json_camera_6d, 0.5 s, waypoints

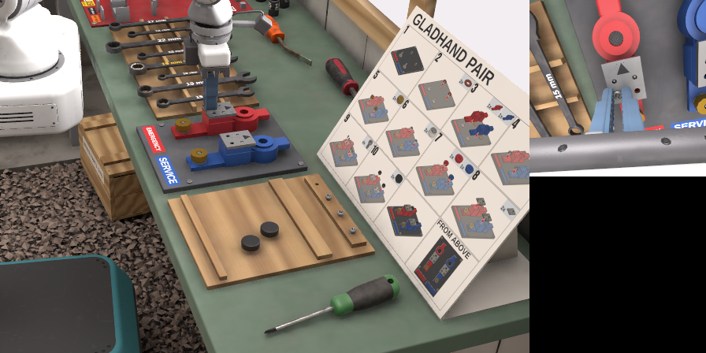R -95 -134 1428, -5 82 57, 21 57 -79, 9. Base. Camera 775, 5 -82 -57
{"arm": {"position": [-0.095, -0.134, 1.428], "rotation": [0.978, -0.079, 0.195, 0.205, 0.571, -0.795], "gripper": 0.009}, "base": [0.000, 0.000, 0.000]}

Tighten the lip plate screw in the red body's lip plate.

{"arm": {"position": [-0.095, -0.133, 1.428], "rotation": [0.978, -0.080, 0.195, 0.205, 0.572, -0.794], "gripper": 0.024}, "base": [0.000, 0.000, 0.000]}
